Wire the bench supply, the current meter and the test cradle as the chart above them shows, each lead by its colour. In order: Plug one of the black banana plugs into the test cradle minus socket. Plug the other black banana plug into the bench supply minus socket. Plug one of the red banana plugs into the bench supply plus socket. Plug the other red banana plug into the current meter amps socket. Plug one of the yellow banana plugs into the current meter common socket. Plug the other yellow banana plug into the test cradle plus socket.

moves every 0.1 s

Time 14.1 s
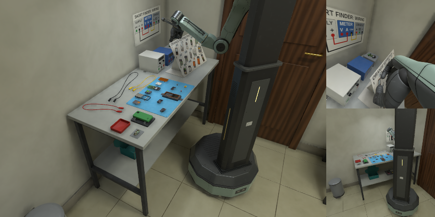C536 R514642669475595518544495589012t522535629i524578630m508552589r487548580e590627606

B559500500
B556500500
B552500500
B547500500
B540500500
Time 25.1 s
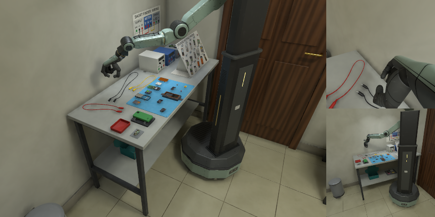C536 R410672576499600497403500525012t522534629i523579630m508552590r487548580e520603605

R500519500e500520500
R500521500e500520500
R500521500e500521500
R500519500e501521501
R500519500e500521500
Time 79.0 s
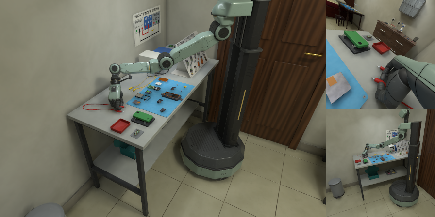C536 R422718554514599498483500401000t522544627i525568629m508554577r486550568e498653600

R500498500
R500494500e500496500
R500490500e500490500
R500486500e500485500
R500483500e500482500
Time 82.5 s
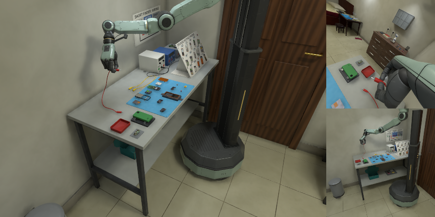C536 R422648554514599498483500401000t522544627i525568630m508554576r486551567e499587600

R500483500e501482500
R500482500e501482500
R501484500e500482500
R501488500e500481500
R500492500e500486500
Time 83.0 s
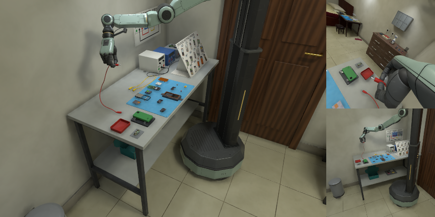C536 R422640554514599498483500401000t522544627i525568630m508554576r486551567e499577600

Re500494500
R500499500
hold
hold
hold
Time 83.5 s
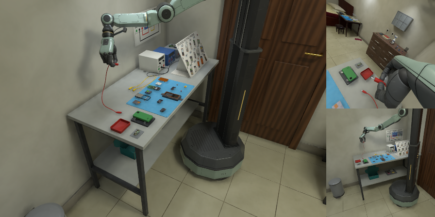C536 R422640553514599498483500401000t522544627i525568630m508554576r486551567e498576600

hold
hold
hold
hold
hold
R500499501
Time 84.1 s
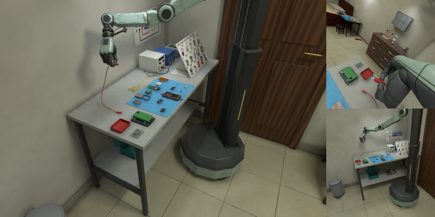C536 R422640554514599498483500401000t522544627i525568630m508554576r486551567e498576600

R498495503499502501500t503514493i502487493r500501500
R495490505499505501500t504517492i503485492
R491483510498509502500t503517491i503484491
R487475514497513504500t503517491
R484468518496518505500
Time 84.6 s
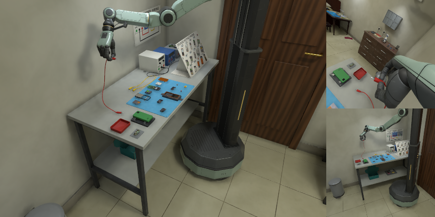C536 R417631558508599492467495406000t523545628i527568630m508554576r486552567e502582603

R480462521496521505500i501483490
R478459523496522506500
R477457524496524507500
R478457524497525508500
R477456523498525508500
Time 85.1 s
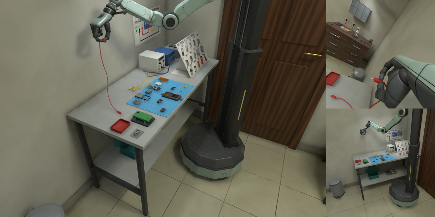C536 R405609570492599485434483427000t523545628i528568630m508554576r486552567e506589609

R477457523499525508500
R478458524500525508500
R483463527500525507500
R489469531500524506500
R498477536500524504500
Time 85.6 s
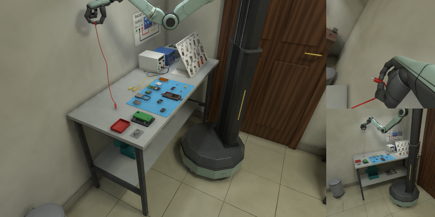C536 R394586587472596493409471470000t522545628i528568630m508554576r486552567e506590609

R505485542499524502500
R512492547498524500500
R518498551497524499500t504517491i500483490
R521501553496523499500
R522503553496523499500
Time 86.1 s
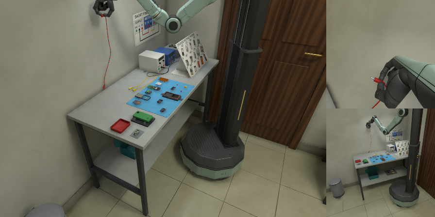C536 R402583615469595499406470515000t523545628i527568630m508554576r486552567e511596614

R522507551496523499500
R522512546496523499500
R522520542496524499500
R522528538496524498500
R522536534496524498500
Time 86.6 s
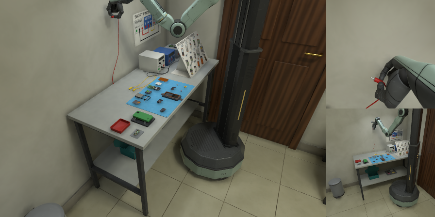C536 R415593639470595503423474557000t523545628i527568630m508554576r486552567e520605619

R522542531496524499500
R523546529495524499500
R523546528495524499500
R523546528495524499500
R523546529495524500500
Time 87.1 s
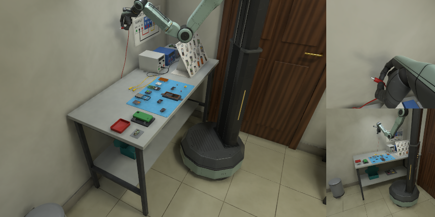C536 R427617655472596506457482588000t523545628i527568630m508554576r486552567e532614619

R524546528495524501500t505517491
R524545527495524502500
R527542526496524502500
R531539525496524501500
R535535522496524501500
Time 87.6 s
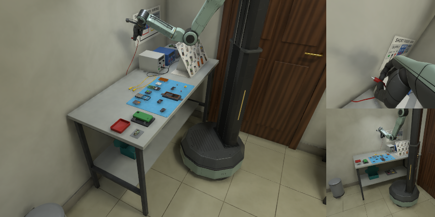C536 R443641670471595510502490599000t524544628i526568630m508554576r486552567e542620621

R539532521496524502500
R543530519495523502500
R546527518495523501500
R547525517495522500500
R547525516495521500500
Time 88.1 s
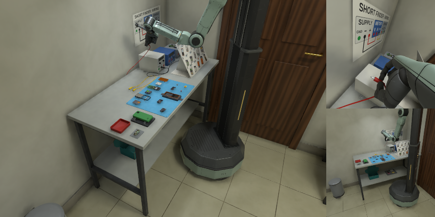C536 R465655680473595513541499591000t524544628i526568630m508554576r486552567e553624623

R547526515494517498500
R548526514492513496500
R548526513490509494500
R547528512489505493500
R542531510489502493500
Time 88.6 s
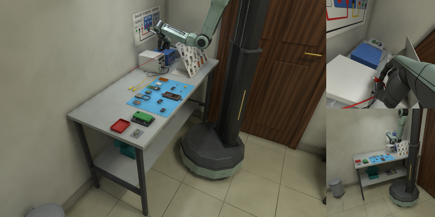C536 R495672688483599500561510578000t524544628i526568630m508554576r486552567e564628625

R537534510490501494500
R530538509491501496500
R522541508493500498500
R514540506497499500500
R507537505500498503500
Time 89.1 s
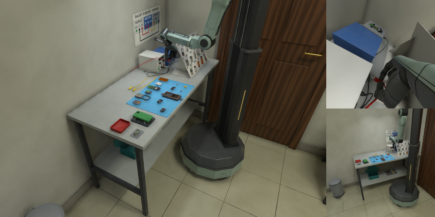C536 R507692691488598487562518577000t524544628i526568630m508554576r486552567e571629625

R502529503501498505500t501518490
R499521501502498505500
R498513501503498504500
R498507500502499503500
R498503500
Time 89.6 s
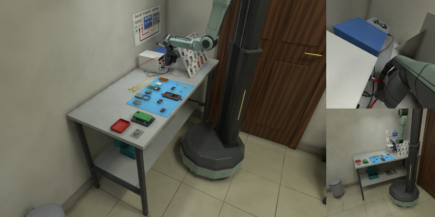C536 R507703692481597489558520579000t523545628i526568630m508554576r486552567e574630624

R500501500501500501500
hold
hold
hold
R500498500500500499500
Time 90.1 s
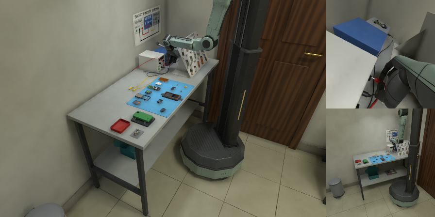C536 R507703692480597490558520579000t523545628i526568630m508554576r486552567e575630623

R501494500499500498500
R501489501498501496500
R502484501497501495500
R501475500498500495500
R500467499499500495500
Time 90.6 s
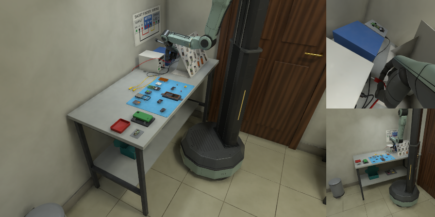C536 R508693692488598487560518578000t523545628i526568630m508554576r486552567e572629625

R497460499501498497500
R494455498503496498500
R491450498506493500500
R487447498508490502500
R484447497508487503500
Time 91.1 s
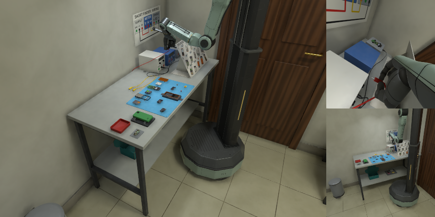C536 R503667692489599496549509586000t523545628i526568630m508554576r486552567e571629624

R481448497509485504500
R477450496509482505500
R474453496509479505500
R472459495509478504500
R469463494508477503500
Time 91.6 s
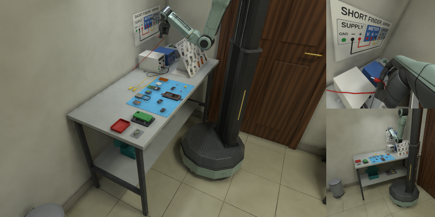C536 R491643690481598506518498598000t523545628i526568630m508554576r486552567e569629623

R466468493508475502500
R465472492508475503500
R464474491508475503500
R464474491508474504500
R464475491508474504500
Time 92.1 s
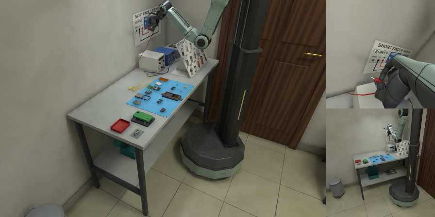C536 R469625685472596510466481592000t523545628i526568630m508554576r486552567e564628625

R464477491507474504500
R464480491506474505500
R464483490506473505500
R463484489506473504500
R463486489505474504500
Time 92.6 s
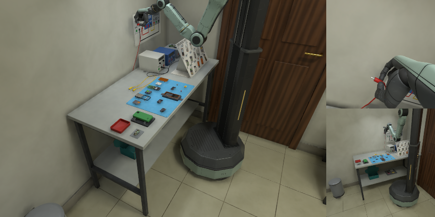C536 R448615679462593505428467561000t523545628i526568630m508554576r486552567e557625630

R464487489504475505500
R466486490504476505500
R471485491503479504500
R477484493502483504500
R484483496501488503500
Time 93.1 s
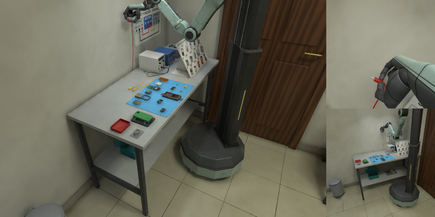C536 R432606674456590496413459527000t523545628i526568630m508554576r486552567e546619638

R490482497500492502500
R495481498500495501500
R498480499
R499480499499499500500
R498480499499498500500
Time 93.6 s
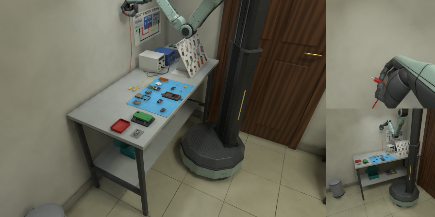C536 R430596673456589493412458521000t523545628i526568630m508554576r486552567e540614642

R498480500500498500500
R499480500500498500500
R499478500
R499477499500499501500
R500475498500498501500
